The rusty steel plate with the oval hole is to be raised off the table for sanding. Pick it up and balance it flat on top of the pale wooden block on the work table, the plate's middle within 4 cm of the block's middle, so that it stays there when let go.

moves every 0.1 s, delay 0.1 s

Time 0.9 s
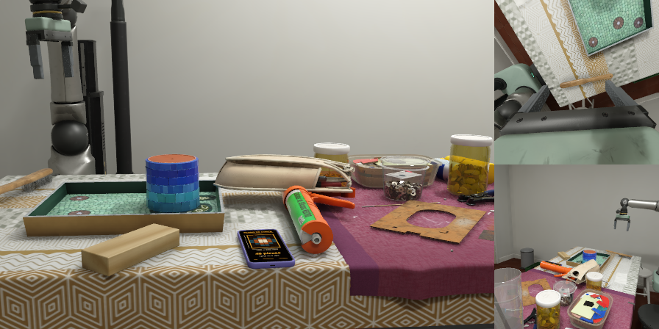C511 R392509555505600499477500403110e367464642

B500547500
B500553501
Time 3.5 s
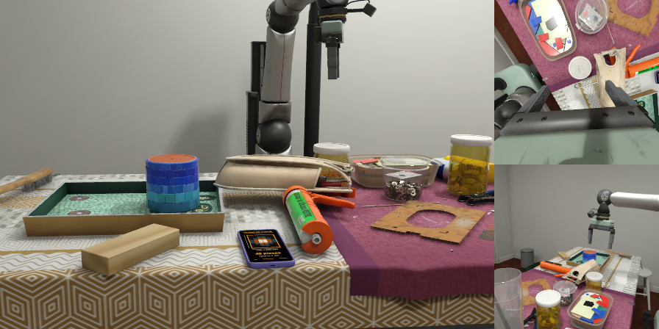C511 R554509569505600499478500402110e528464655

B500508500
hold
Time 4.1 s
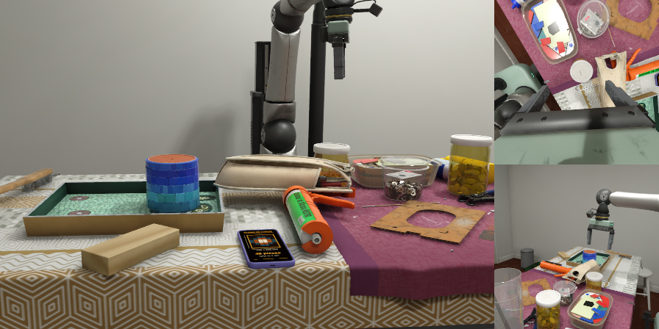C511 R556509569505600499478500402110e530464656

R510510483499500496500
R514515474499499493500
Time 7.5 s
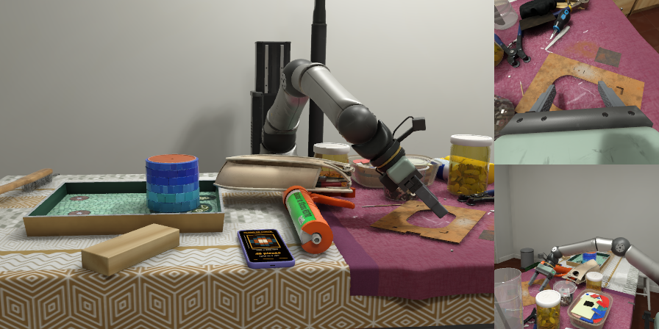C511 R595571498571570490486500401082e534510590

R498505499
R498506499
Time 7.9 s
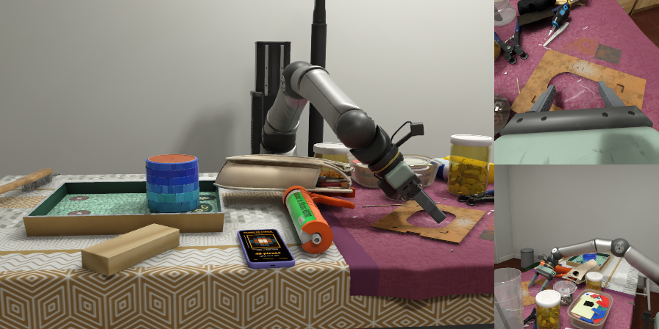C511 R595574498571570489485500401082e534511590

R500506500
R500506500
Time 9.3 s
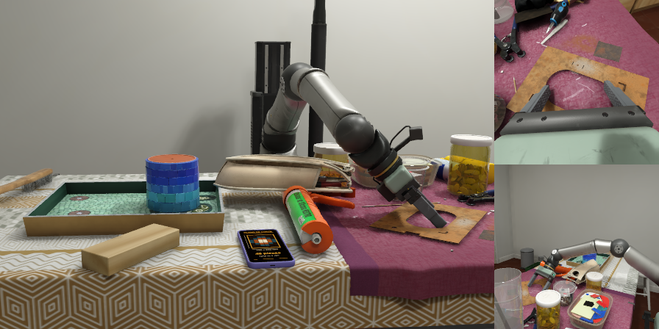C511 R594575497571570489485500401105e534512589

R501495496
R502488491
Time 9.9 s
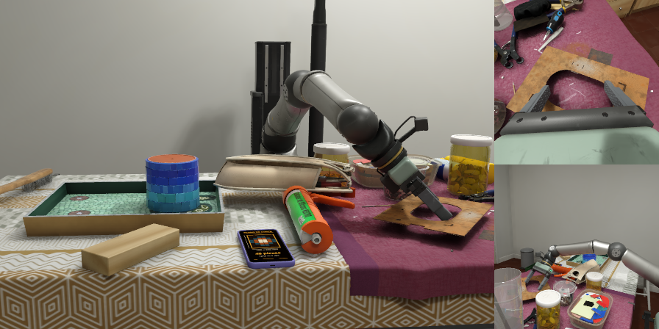C511 R594567491570570488483500401106e536517587

R486472482500516499500
R482476483500518500500
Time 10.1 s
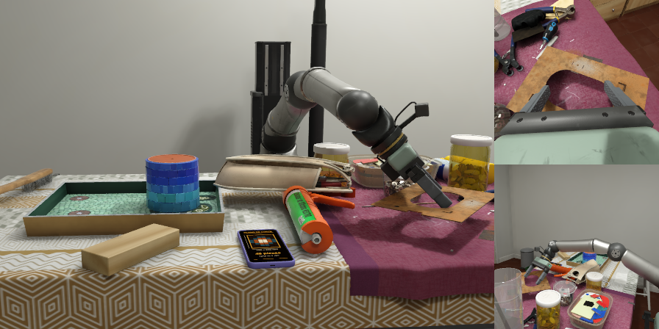C511 R592560487569570481474500404106e536514588

R480481483500518500500
R477484483499518500500
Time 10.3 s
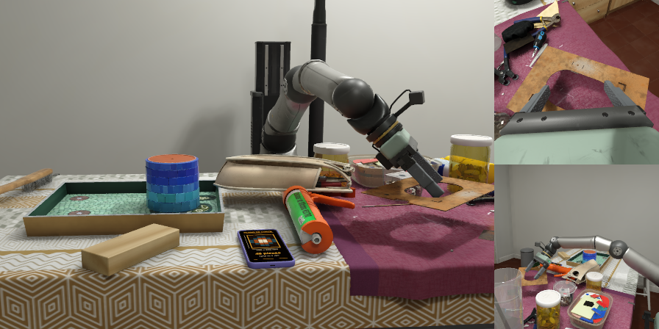C511 R588556484565570472460500408106e535511590

R475486483499518500500
R476487485500516500500
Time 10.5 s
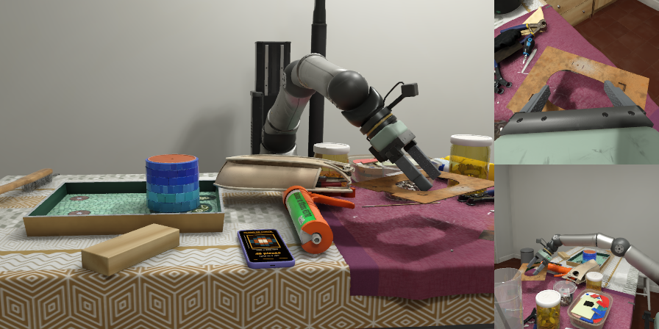C511 R583552480561570463448500415106e535508592

R478489486500514500500
R481491488500511500500
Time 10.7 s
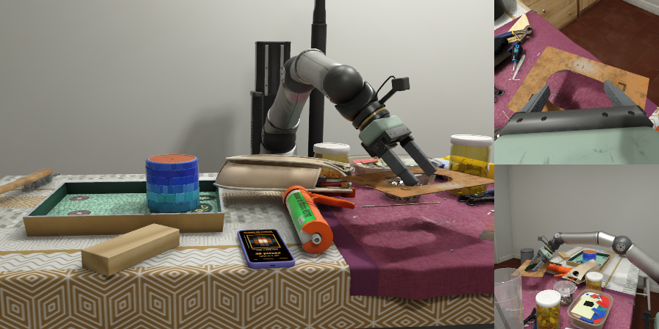C511 R578550477556570456438500421106e535506592

R485493491500508500500
R491496495
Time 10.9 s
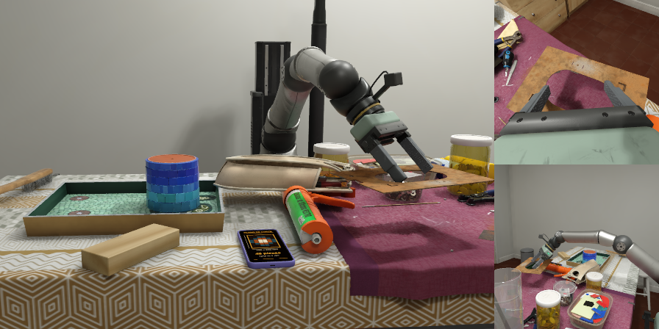C511 R574548474553570452432500426106e534506592

R497498499
hold
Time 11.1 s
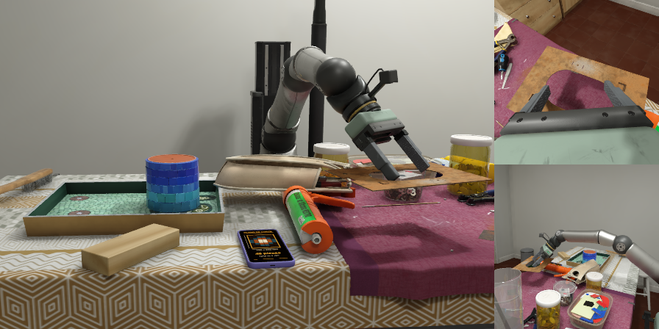C511 R572548473552570451431500428106e534506592

hold
R500499500
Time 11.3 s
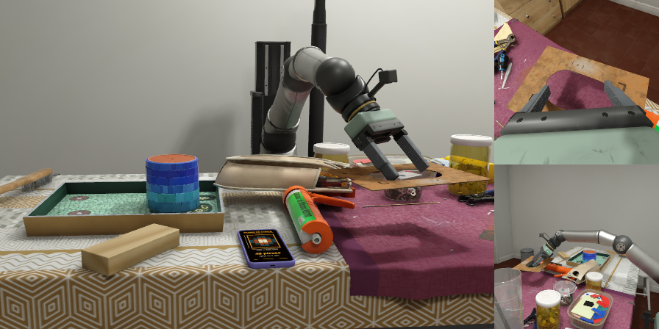C511 R572548473552570451431500428106e534506592

B500495500
B500486500
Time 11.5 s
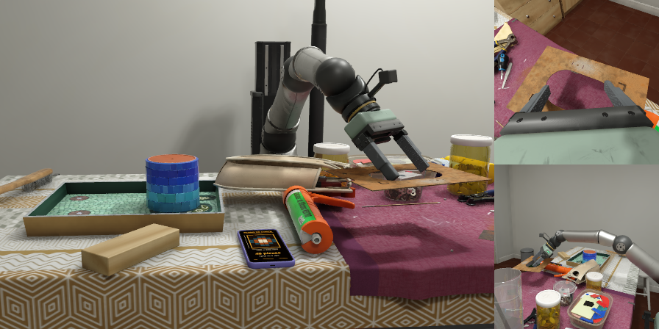C511 R572548473552570451431500428106e534507592

B500476500
B500467499
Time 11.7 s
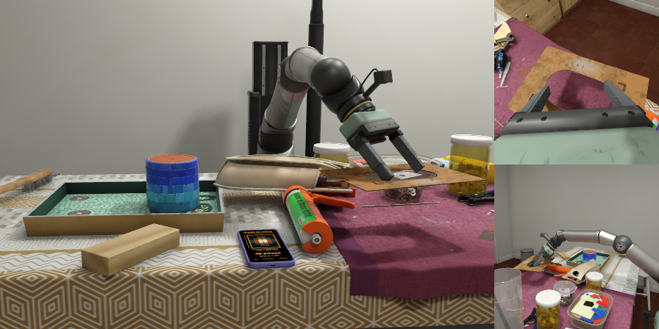C511 R567548473551570451431500428106e529507592

B499459499
B499451500
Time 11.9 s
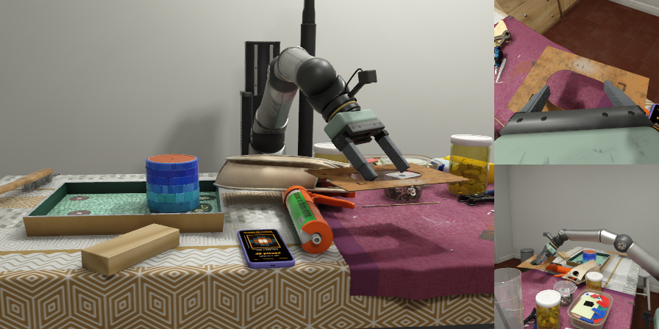C511 R558548472551570451431500428106e520507591

B500445500
B500439499
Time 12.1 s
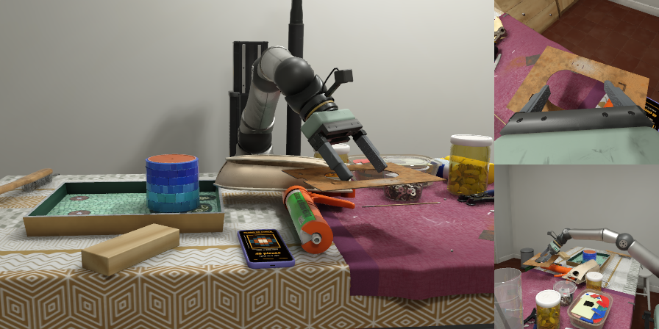C511 R546548471551570451431500428106e508507590

B499436499
B499433499
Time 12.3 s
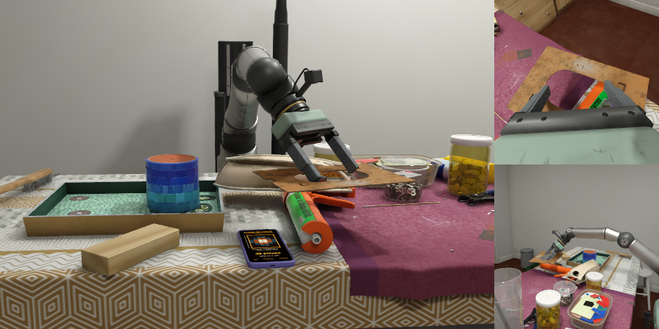C511 R531548470551570451431500428106e494507589

B500432499
B500433500
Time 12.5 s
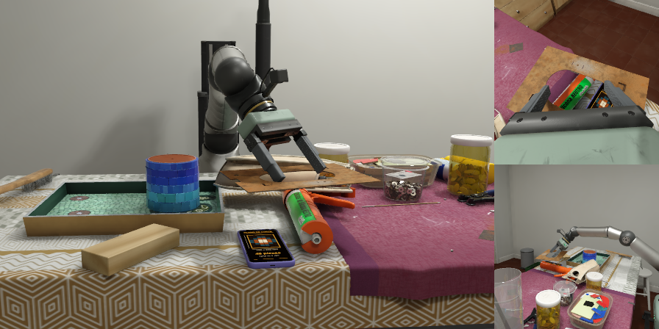C511 R516548468551570451431500428106e479507587

B499435500
B499438499
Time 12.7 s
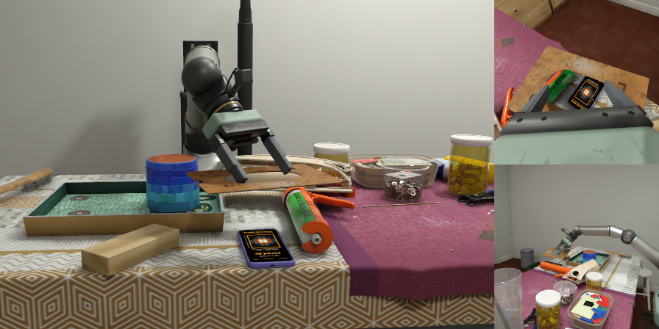C511 R502548467551570451431500428106e464507586

B500442499
B500448499
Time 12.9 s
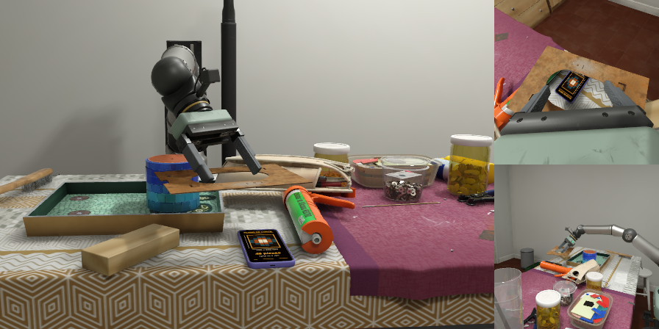C511 R488548466551570451430500428106e451507585

B500455500
B500463500
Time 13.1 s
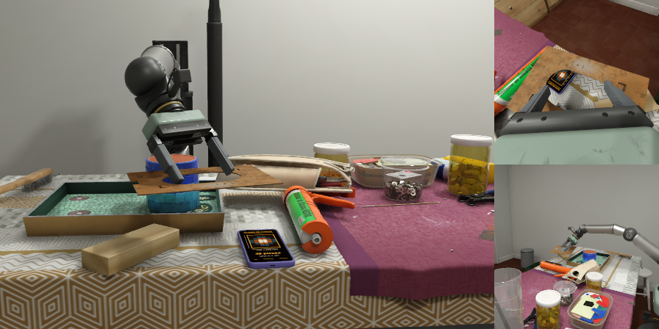C511 R477548465551570451430500428106e440507584

B500472500
B500481500
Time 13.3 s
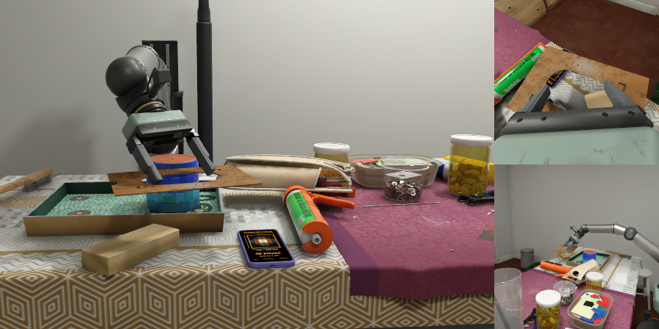C511 R471548464551570451430500428106e434507584

B500490500
hold
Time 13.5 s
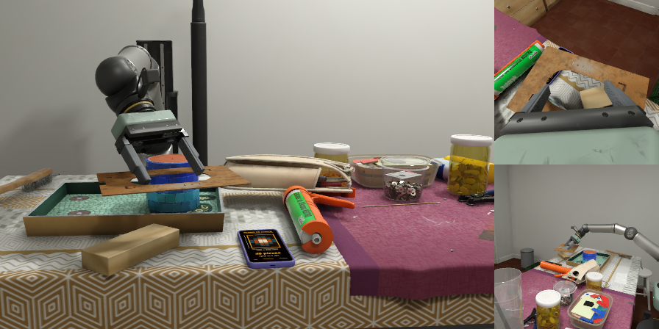C511 R469548464551570451430500428106e432507584

hold
hold
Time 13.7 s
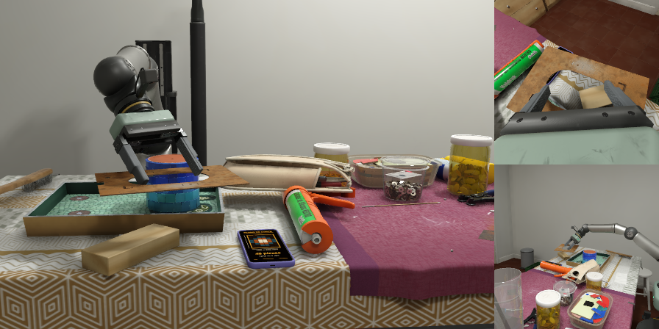C511 R469548464551570451431500428106e431507583

hold
R499500499
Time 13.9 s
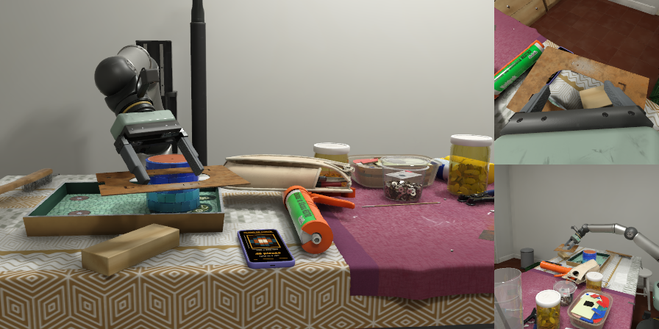C511 R469548464551570451430500428106e431507583

R495502494500503500500
R491505488500507500500
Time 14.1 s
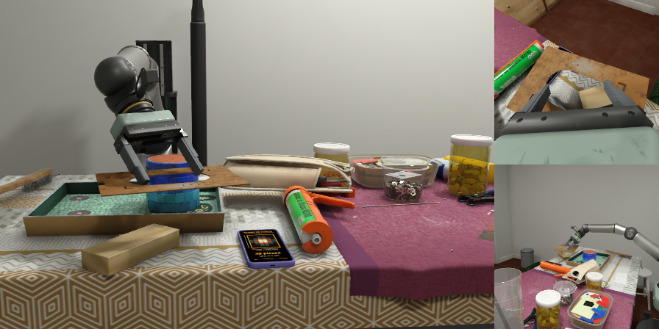C511 R468548463550570450429500429106e431508583

R488506484500510500500
R486508482500512500500
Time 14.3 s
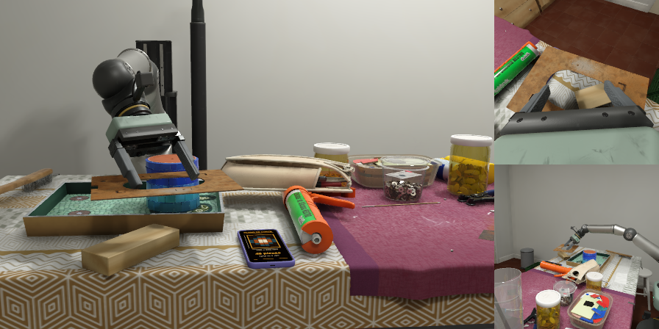C511 R465550459546570446424500435106e432510581

R484510480500514500500
R484511479500515500500
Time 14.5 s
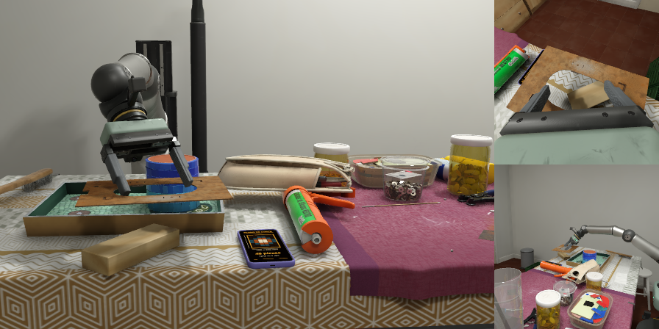C511 R462552455540571442418500443106e433513580

R484513480499514500500
R485514483499512500500
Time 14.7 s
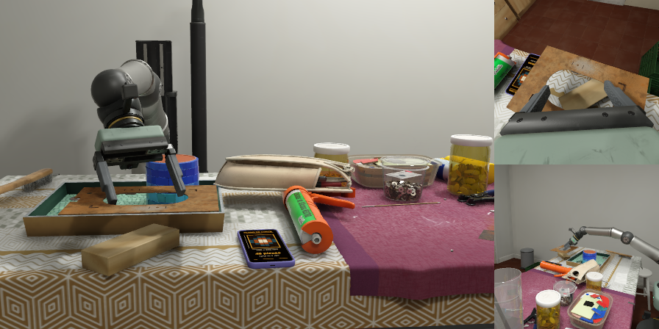C511 R458556451534570438412500453106e434518578

R489516487500508500500
R494519492500504500500
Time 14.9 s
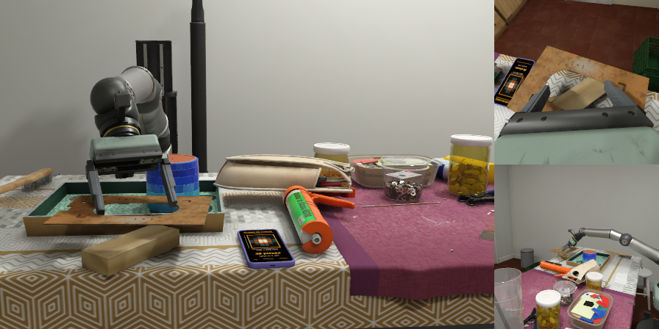C511 R456559447529570435409500459106e434522576

R497518496500502500500
R499513499
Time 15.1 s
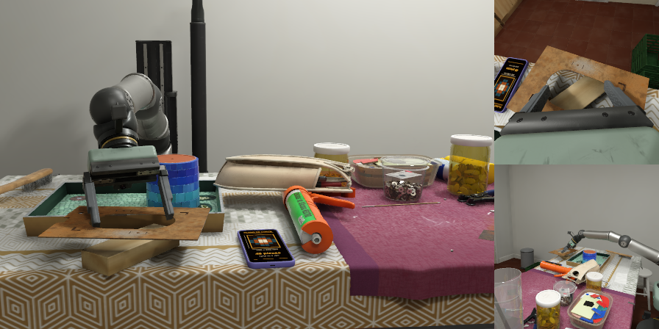C511 R455564446528571435408500460106e434524575

R500510500
R500507501
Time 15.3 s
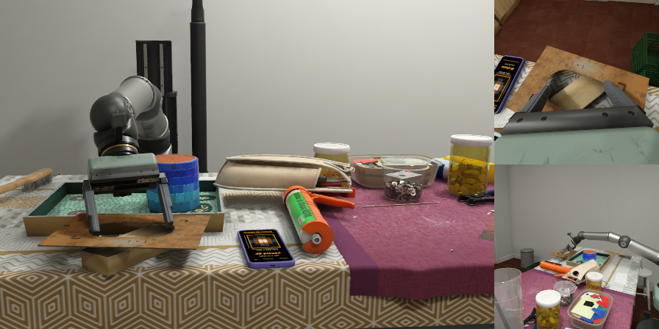C511 R455566446528571435408500460106e434524575

R500504501
R500502500
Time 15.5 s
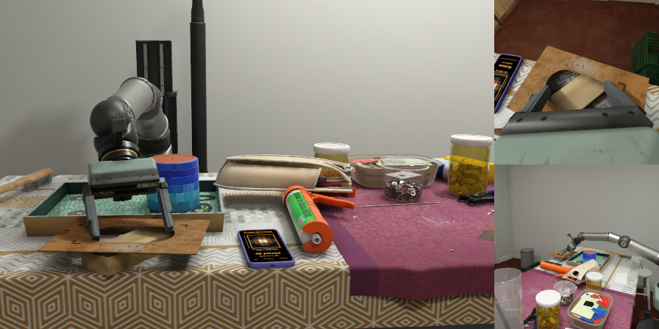C511 R455567446528571435408500460106e434524575

hold
hold
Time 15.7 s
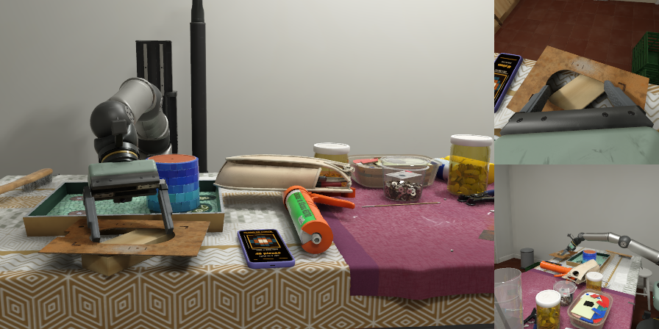C511 R454567446528570435408500460107e434524575

hold
hold
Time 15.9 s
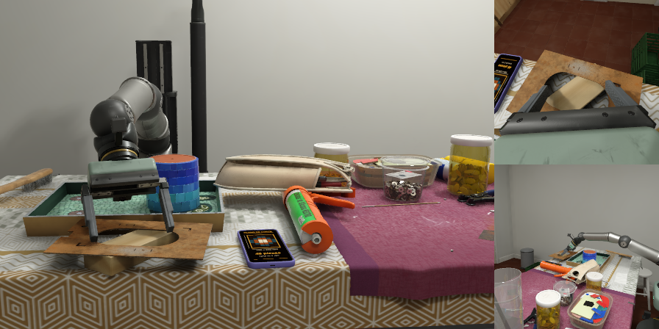C511 R455567446528570435408500460110e434524575

hold
hold
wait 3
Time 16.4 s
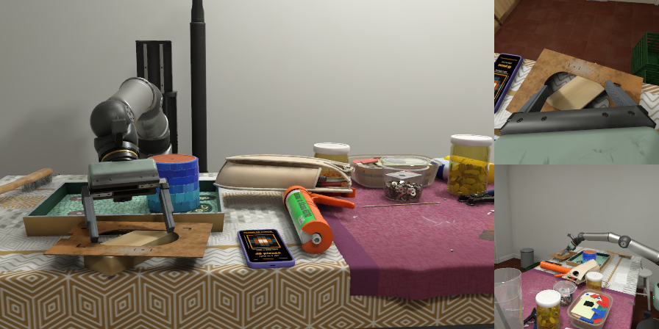C511 R455567446528570435408500460110e434524575

R500498501
R500493501
R500484500
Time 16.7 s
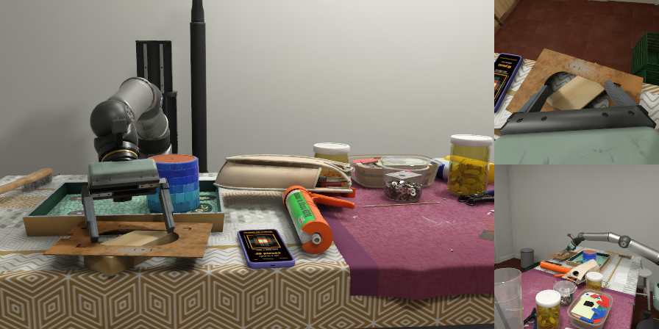C511 R455567447528571435408500460110e434523575

R500476501
R497468507
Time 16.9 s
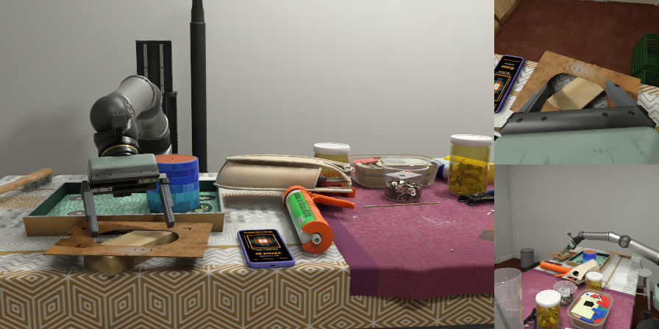C511 R455563447528570435408500460110e434523575

R494463514
R490464522
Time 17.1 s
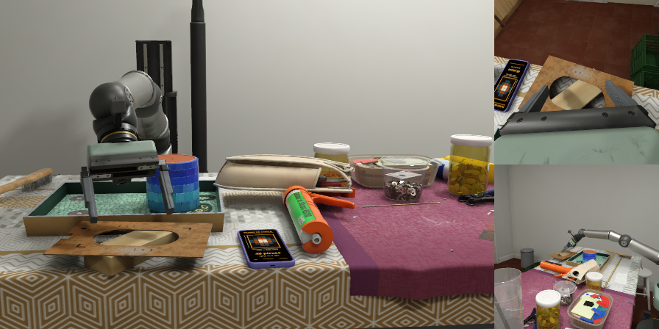C511 R454557448528570435408500460110e434520576

R488469527
R488473528
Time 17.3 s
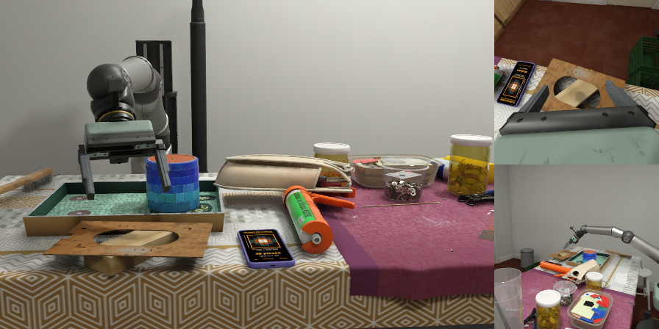C511 R451548454528570435408500460110e433506584

R490478524
R492483519
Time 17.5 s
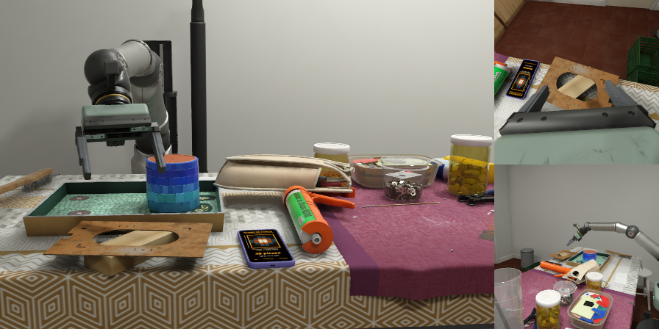C511 R449543459528570435408500460110e433501587

R494488514
R497494507
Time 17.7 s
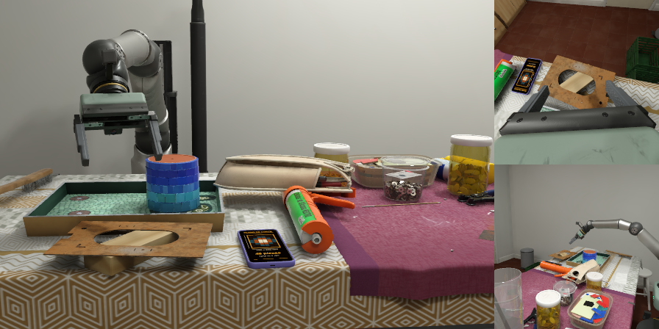C511 R447539464528570435408500460110e432494593

hold
R500501500
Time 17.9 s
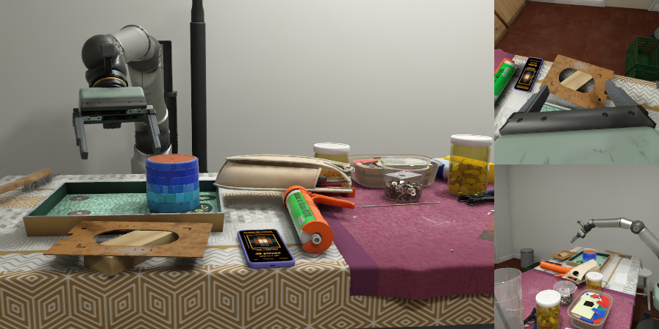C511 R447538465528570435408500460110e432494593

hold
hold
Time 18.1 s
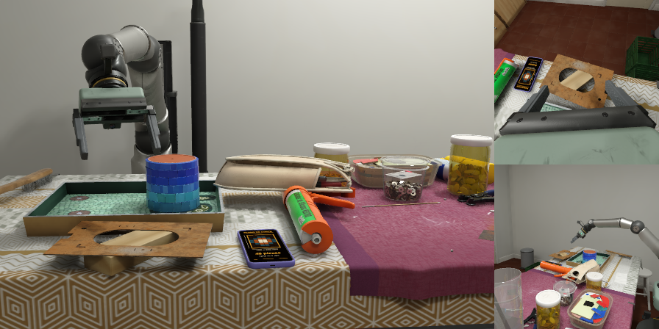C511 R447538465528570435408500460110e432494593

hold
hold
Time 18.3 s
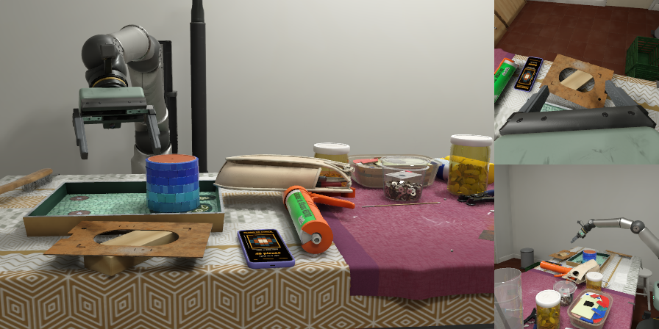C511 R447538465528570435408500460110e432494593

hold
hold
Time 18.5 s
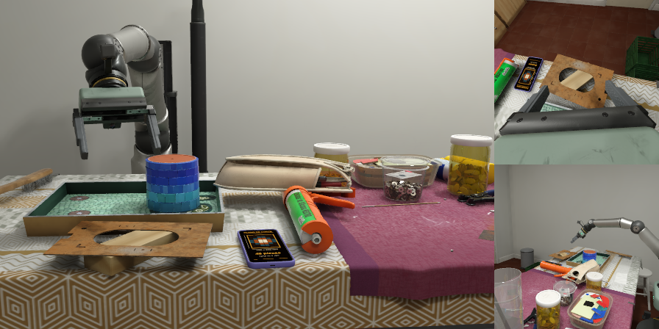C511 R447538465528570435408500460110e432494593

hold
hold
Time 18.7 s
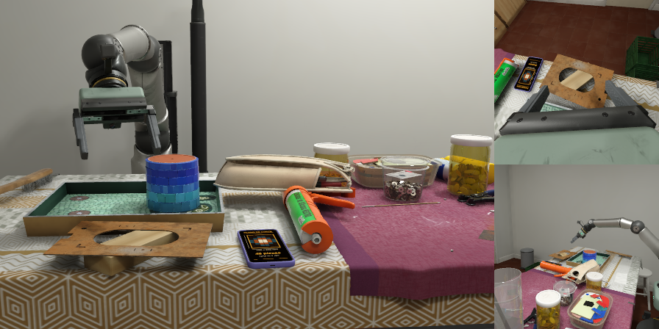C511 R447538465528570435408500460110e432494593

done
